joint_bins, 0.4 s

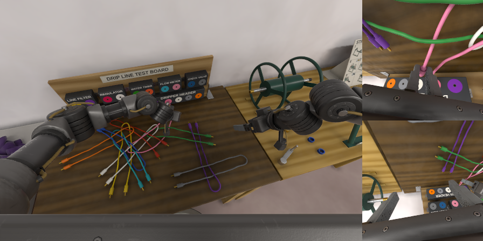R joints 72 60 -82 133 -61 -35 124, 481 -271 215, 51 24 -82, -43 90 -1, 110. L joints 59 15 -82 81 -46 -50 111, 622 44 73, 55 -15 -82, 27 96 0, 14. Torso joints 859. Base. Head 0 54. Camera 123 0 725, 58 0 -81, 0 -100 0

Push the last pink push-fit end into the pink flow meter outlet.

128 128 128 128 127 128 129 255 136 95 168 105 47 89 209 0 128 128 128 128 128 128
